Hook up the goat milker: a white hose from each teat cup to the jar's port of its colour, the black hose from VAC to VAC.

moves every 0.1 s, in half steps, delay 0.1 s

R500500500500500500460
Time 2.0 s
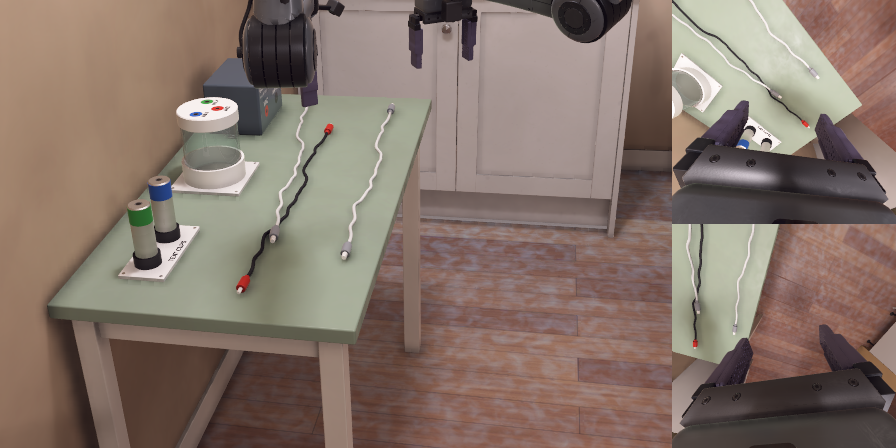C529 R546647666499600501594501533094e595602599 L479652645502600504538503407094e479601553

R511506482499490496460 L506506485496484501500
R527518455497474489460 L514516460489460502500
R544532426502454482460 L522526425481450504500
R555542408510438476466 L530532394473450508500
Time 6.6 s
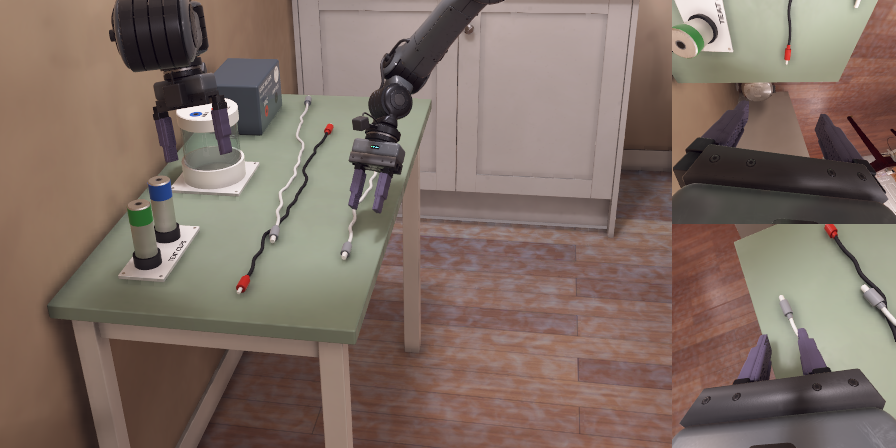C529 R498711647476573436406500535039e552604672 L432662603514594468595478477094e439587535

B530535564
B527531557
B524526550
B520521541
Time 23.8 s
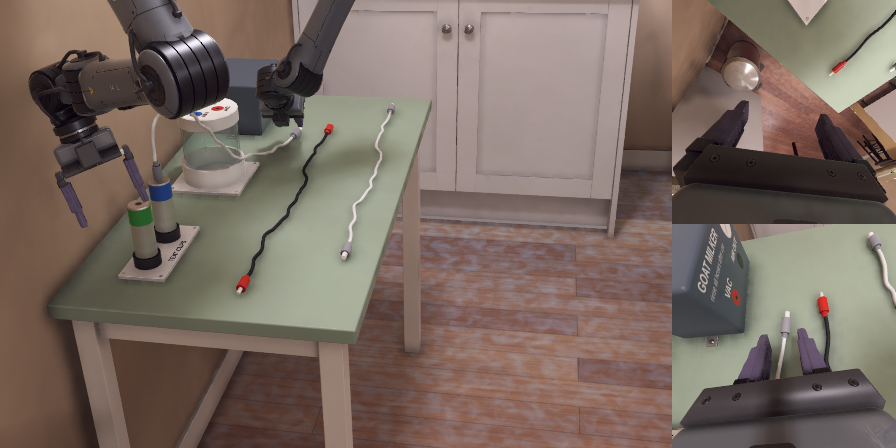C529 R467714762509568572599500487039e509605716 L404676583530593481591477535094e449600532

R503542538500502500500
R502536525
R501526515
R501514506
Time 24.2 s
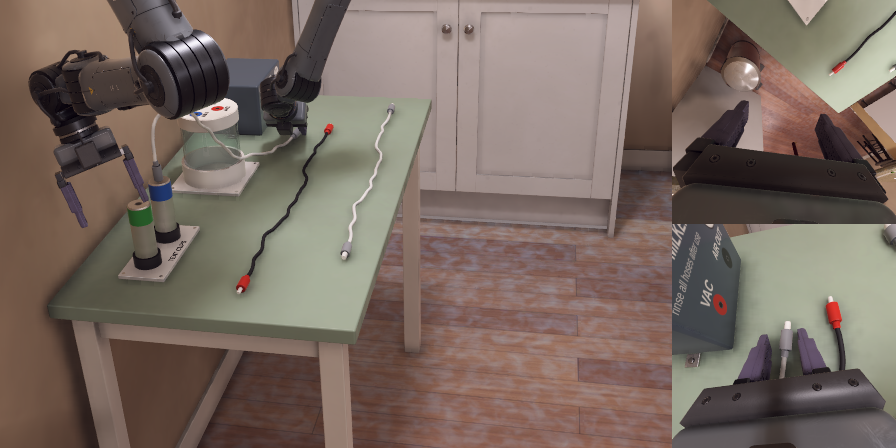C529 R467721770510568573599500486039e504609714 L404676583530593481591478535094e449600532

hold
R500500502500500500462
hold
hold
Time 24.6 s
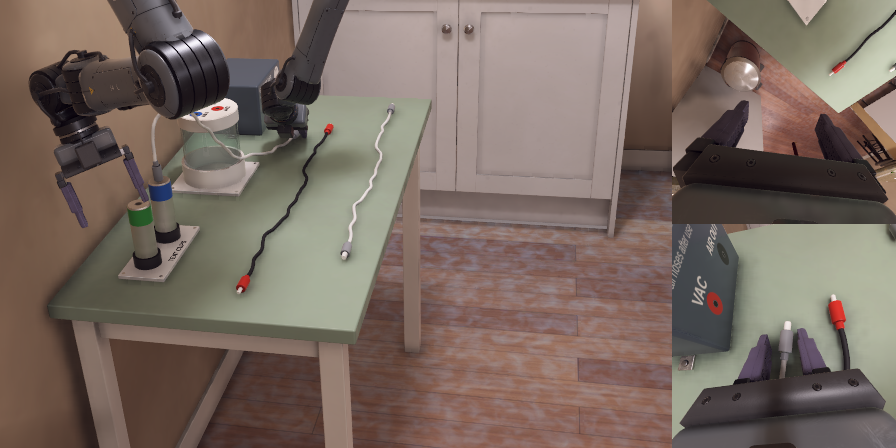C529 R467723770510568572599500486038e502610713 L404676583530593481591477535094e449600532

hold
hold
hold
hold
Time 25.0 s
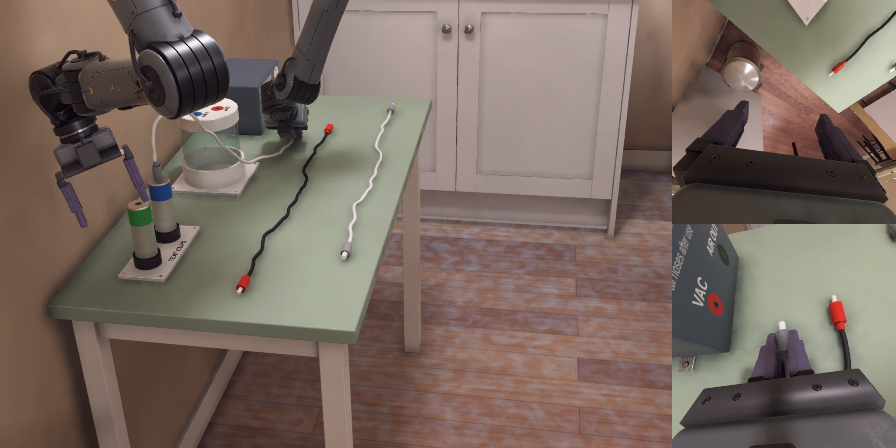C529 R467723771511568573599500486017e502610713 L404676583530593481591477535094e449600532

hold
R496472491
R492440482499500504500
R485414476502506519500
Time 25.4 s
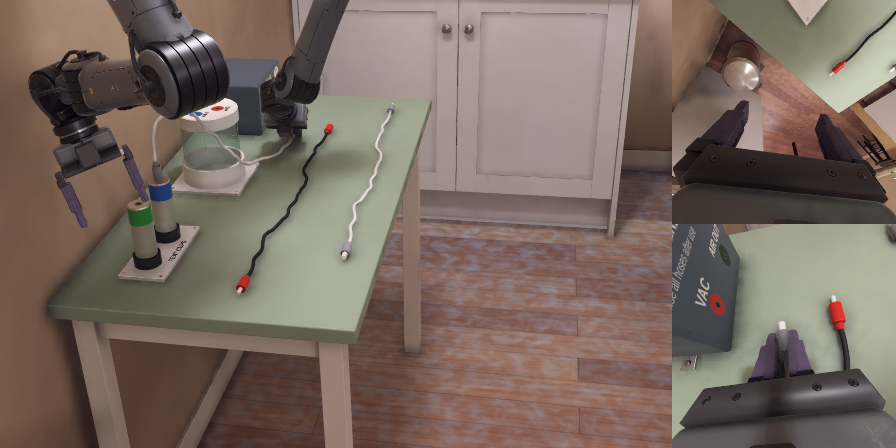C529 R466719769510568572599501486016e507606716 L404676583530593481591478535094e449600532

R475398465503512538500
R466394455500516551500
R461398447497520563500
R454402442491524570500
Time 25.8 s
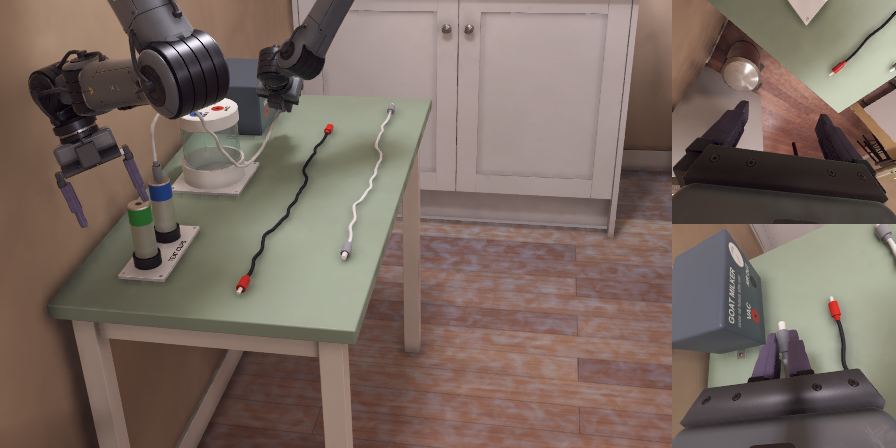C529 R462700762499570572595524478016e518596720 L404676583530593481591477535094e449600532

R450408433484526574500
R445416427475528578500
R441422420467528578500
R436430415457530576500
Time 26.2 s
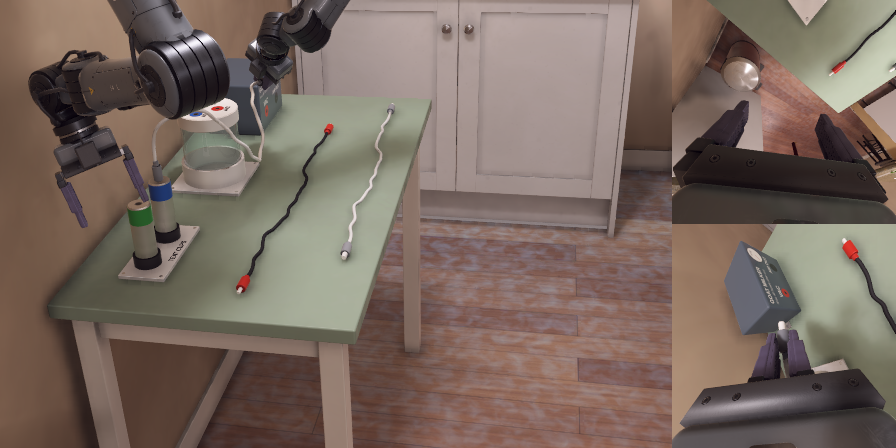C529 R450678745470571564556567452016e531583721 L404676583530593481591477535094e449600532

R434440414450530572500
R434452414441530566500
R434462414435530558500e502478519
R436474417429530549500e493486521
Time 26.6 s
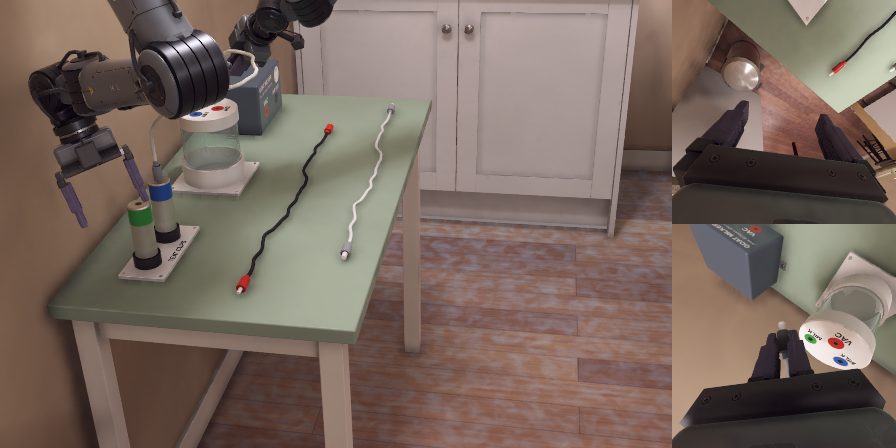C529 R436665726446571545506557418017e533577723 L404676583530593481591477535094e449600532

R438484423427530540500e489494518
R449496440436524528500e489500512
R461508456450518519500e488508507
R472516473471510509500
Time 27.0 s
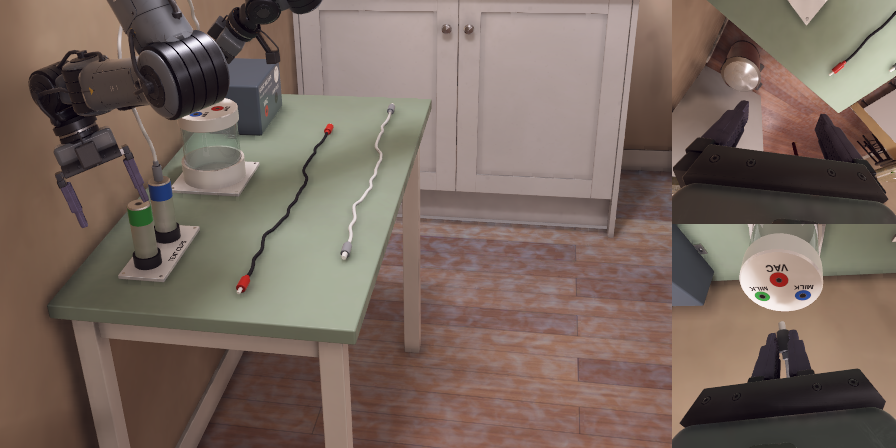C529 R425662712434572524480513403017e532577725 L404676583530593481591478535094e449600532

R481518485
R492514492
R499510498
hold
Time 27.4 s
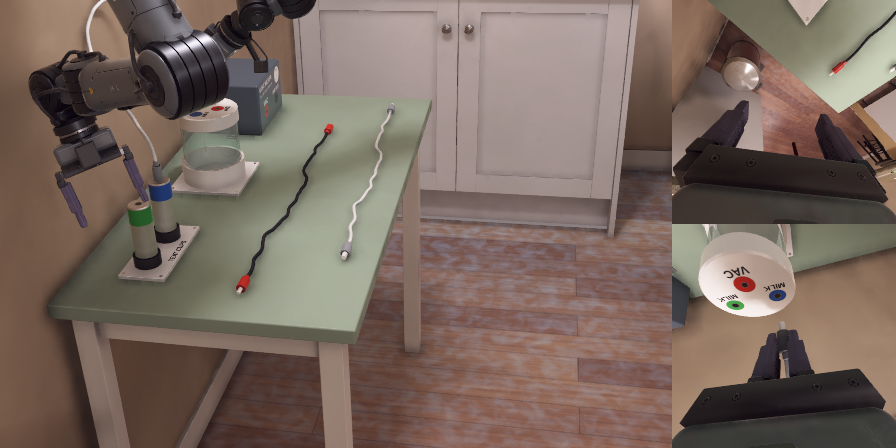C529 R420666708432572517475500403017e530581723 L404676583530593481591478535094e449600532

hold
hold
R500514500
R500530502500500502500
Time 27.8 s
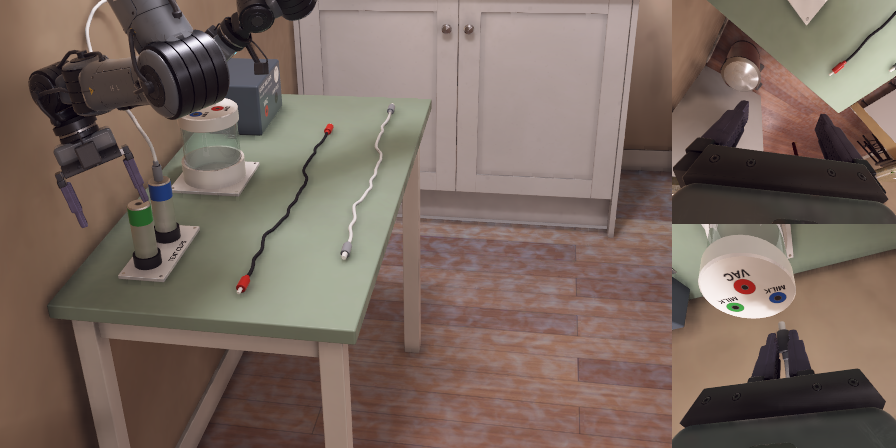C529 R420667708432572517475500403017e530582722 L404676584530593481591477535094e449600532

R500534502
R501532502
R502530500
R500526498
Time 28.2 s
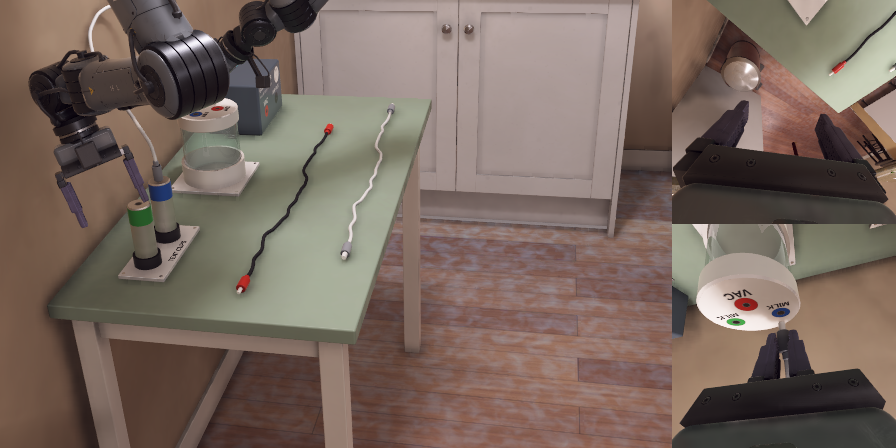C529 R420674708432571517475500403017e529586719 L404676583530593481591477535094e449600532

R500520498499500498500
R502516500
R502516500
R504516499
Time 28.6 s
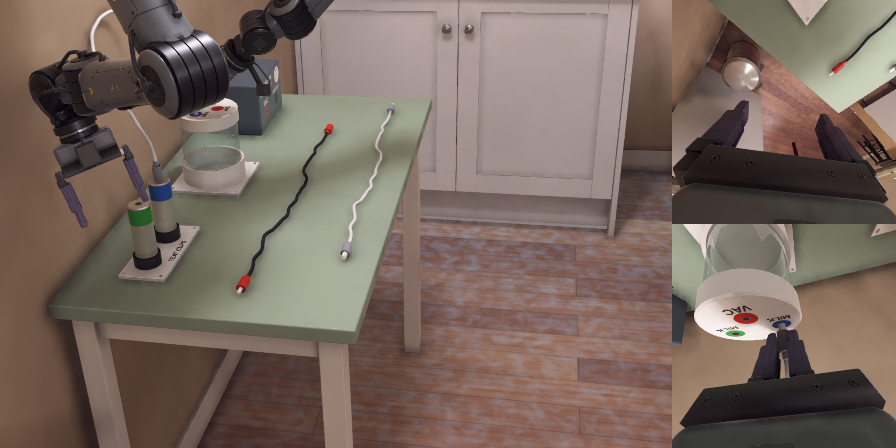C529 R420678708432571517475499403017e529588718 L404676584530593481591477535094e449600532

R504516499
hold
R502510499499500496500
hold
